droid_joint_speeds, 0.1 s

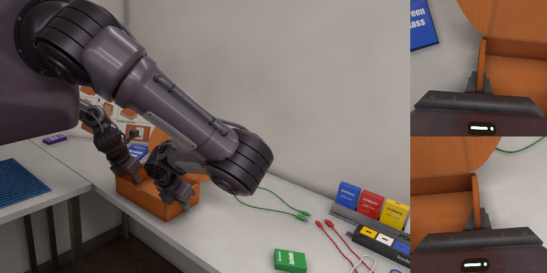R joints 41 46 -88 107 -23 -59 108, 441 -124 820, 52 0 -85, 1 -100 1, 9. L joints 45 40 -92 105 -26 -63 116, 439 96 820, 53 1 -85, 2 -100 0, 10. Torso joints 820. Base. Camera -207 -679 1387, 74 57 -37, 63 -77 8

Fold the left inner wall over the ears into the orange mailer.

[-0.03, -0.01, 0.09, 0.05, -0.12, -0.05, 0.06, 0.69, -0.04, 0.04, 0.13, 0.04, -0.15, 0.01, 0.04, 0.69, 0.001, 0.000, 0.000, 0.00]
